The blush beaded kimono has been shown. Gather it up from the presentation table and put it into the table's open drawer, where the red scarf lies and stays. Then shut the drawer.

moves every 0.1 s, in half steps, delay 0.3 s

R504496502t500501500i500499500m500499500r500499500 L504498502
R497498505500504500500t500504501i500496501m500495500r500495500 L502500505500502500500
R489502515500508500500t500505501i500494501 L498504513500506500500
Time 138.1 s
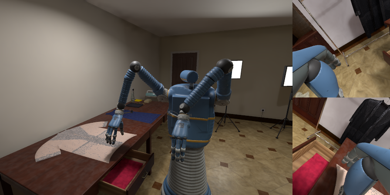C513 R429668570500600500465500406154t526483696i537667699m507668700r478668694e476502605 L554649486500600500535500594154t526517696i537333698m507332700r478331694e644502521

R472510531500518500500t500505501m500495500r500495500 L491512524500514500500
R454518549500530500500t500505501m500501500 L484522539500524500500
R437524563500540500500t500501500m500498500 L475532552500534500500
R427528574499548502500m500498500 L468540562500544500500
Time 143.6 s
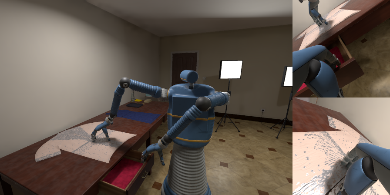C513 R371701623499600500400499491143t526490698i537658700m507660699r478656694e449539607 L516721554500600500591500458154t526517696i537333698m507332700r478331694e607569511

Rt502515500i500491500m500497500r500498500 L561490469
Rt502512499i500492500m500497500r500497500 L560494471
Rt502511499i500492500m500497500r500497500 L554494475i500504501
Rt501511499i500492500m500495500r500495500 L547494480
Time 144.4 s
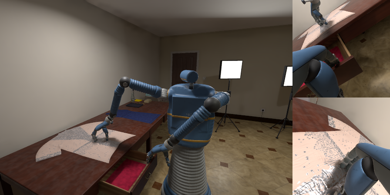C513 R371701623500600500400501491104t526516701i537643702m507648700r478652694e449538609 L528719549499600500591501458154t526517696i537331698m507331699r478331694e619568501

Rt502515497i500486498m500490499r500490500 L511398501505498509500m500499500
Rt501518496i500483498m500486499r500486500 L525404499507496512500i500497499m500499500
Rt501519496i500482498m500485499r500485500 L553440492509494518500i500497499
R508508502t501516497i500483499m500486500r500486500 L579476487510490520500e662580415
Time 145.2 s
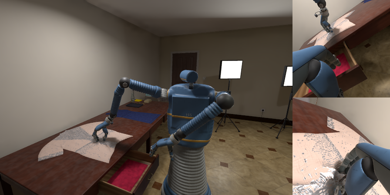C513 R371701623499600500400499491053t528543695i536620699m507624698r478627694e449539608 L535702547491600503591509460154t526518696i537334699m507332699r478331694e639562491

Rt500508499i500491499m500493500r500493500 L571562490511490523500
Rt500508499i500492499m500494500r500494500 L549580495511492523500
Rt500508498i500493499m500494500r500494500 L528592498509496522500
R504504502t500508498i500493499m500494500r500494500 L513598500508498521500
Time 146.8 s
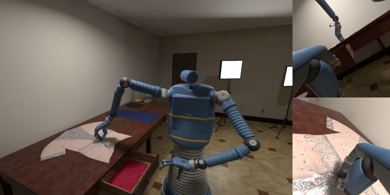C513 R371701623499600500400499491002t528567693i536593698m507596697r478595694e449539609 L553742544448584517580554475154t526518696i537333699m507332699r478331694e707653512

L502498501
Rt501511496m500494498r500498500
Rt500512496i500488496
Rr500498500
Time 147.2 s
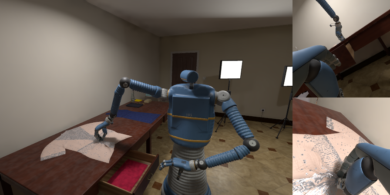C513 R371701623499600500400499491001t528567693i537593698m507595698r478593694e449539609 L553742544448584516580555476154t526518696i537333699m507332699r478331694e708655513

Rm501494498
hold
Rr500499499
Rt500513496
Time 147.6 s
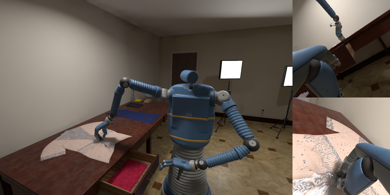C513 R371701623499600500400499491001t529567694i537592698m507594698r478592694e449539609 L553743544448584516580555476154t526518696i537333699m507332699r478331694e708655513

hold
Rr500499500
Ri499487496m500493498
hold
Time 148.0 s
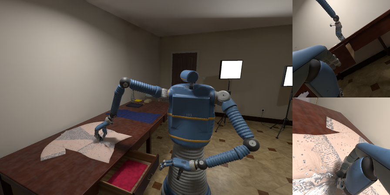C513 R371701623499600500400499491000t529567694i537592698m507593699r478591694e449539609 L553743544448584516580555476154t526518696i537333699m507332699r478331694e708655513

Rr500498500
Rt501514495i500486495
hold
hold
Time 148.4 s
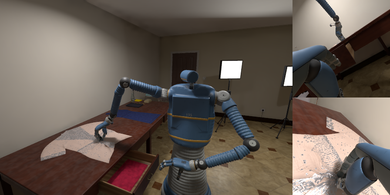C513 R371701623499600500400499490000t528567694i536592699m507593699r478590694e449539609 L553743544448584516580555476154t526518696i537333699m507332699r478331694e708655513

hold
hold
Rm500493497
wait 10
R512502499
R515492496499500497500
R523474489500500496500
R529452481498500495500
R537424473499500493500
R545402466498500490500
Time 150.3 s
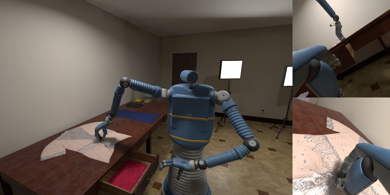C513 R372701623500600500400500491000t529566694i537592699m507593699r478589694e449539609 L553743544448584516580555476154t526518696i537333699m507332699r478331694e708655513

R552384461497498488500
R556372456497498488500
R559364455498498486500
R562360454496500485500
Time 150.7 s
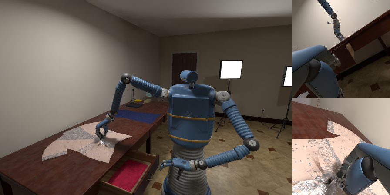C513 R376693620502600499400502491000t529566694i537592699m507593699r478589694e453529609 L553743544448584516580555476154t526518696i537333699m507332699r478331694e708655513

R563358452496500485500t501515495r500499499
R563358452496500485500
R563358452496498485500
R562360454496498485500m501493497r500499500
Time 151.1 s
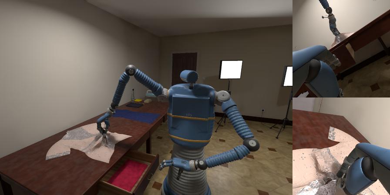C513 R386672612509600498401508490000t529566694i537592699m507592699r478589694e464510616 L553743544448584516580555476154t526518696i537333699m507332699r478331694e708655513

R556370458496498485500e566434613
R551384462497498488500r500499500e557450598
R548394465497498488500e553458565
R545398466496498489500i499486495e559460526 L502498501
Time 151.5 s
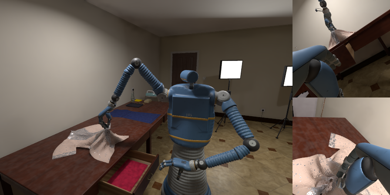C513 R395651605515599496402514490000t528566695i537592699m507593699r478588694e477494629 L553743544448584516580555476154t526518696i537333699m507332699r478331694e708655513

R546394464497500488500e567460494
R550386460495500487500e576458474
R555376455495498487500e587458462
R559366451495498487500t501515494e593458453
